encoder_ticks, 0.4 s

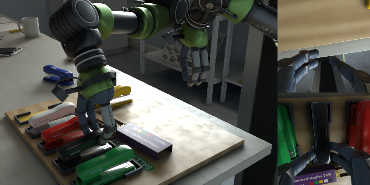R joints -17 26 74 35 -90 108, 597 0 809, 0 -6 -100, 5 -100 6, 20, tips 0 -21 145, 12 17 147, -12 16 147. L joints -38 -9 127 36 -98 125, 300 -28 857, 0 0 -100, -25 -97 0, 20, tips 0 19 145, 12 -18 147, -12 -18 147. Torso joints 588. Camera 873 525 1160, -54 -74 -40, -80 59 -1
1849,2348,2893,2449,1023,3275,20,0,-21,145,12,17,147,-12,16,147,1620,1941,3496,2462,937,3467,20,0,19,145,12,-18,147,-12,-18,147,588

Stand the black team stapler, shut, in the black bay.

1849,2348,2892,2451,1024,3274,32,0,-28,145,12,26,147,-12,25,147,1620,1941,3496,2462,937,3467,20,0,19,145,12,-18,147,-12,-18,147,588
